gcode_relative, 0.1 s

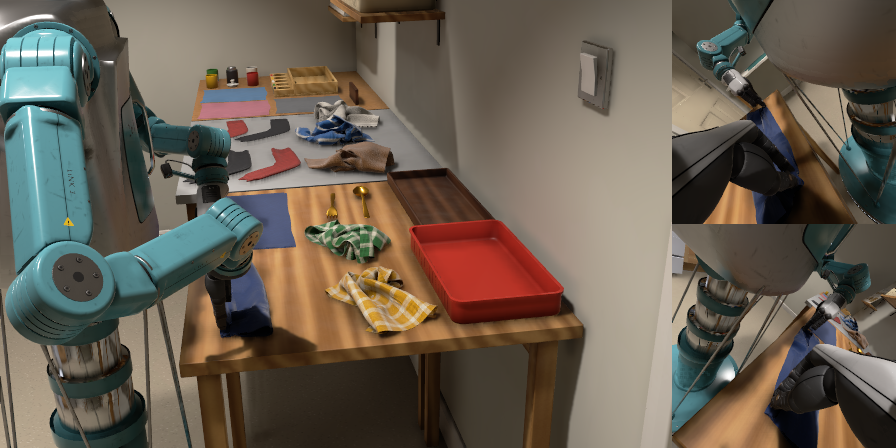R 243 -165 26, -6 0 -100, 0 100 0, 0, tips 14 42 125, 16 53 126, 6 45 63. L 236 92 27, -5 0 -100, -6 100 0, 0, tips 12 -39 125, 16 -52 126, 6 -45 63. Base. Camera 240 -1253 603, 17 92 -37, 98 -19 -3

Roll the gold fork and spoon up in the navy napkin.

T1 G91 G1 X-0.2 Y-0.4 Z0.2 A0.1 B0.4 C0.0 S0.2
T2 G91 G1 X0.6 Y1.1 Z0.1 A0.0 B0.8 C-0.3 S0.1
